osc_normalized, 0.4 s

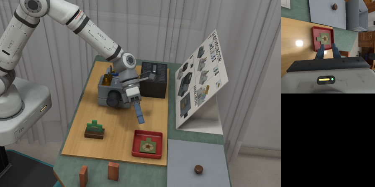R 666 49 952, 54 -48 -69, 22 -70 67, 26. Camera 935 -784 1746, -25 75 -61, 93 37 7

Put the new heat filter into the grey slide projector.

[-0.391, -0.151, 0.092, 0.385, 0.150, -0.014, 0.68]
